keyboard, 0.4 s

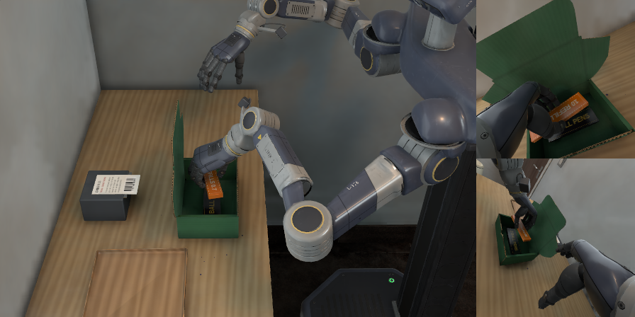R -35 811 1362, -18 97 -13, -67 -22 -71, 96, tips 15 -12 123, 21 106 124, 4 106 125, -13 107 122, -28 104 102. L -70 929 1118, -4 97 24, 100 2 6, 31, tips 15 -21 125, 21 -68 126, 4 -66 126, -12 -63 122, -28 -63 109. Base. Camera 1830, 0 62 79, 100 0 0

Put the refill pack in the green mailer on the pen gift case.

L> f1 w6 e2 x15
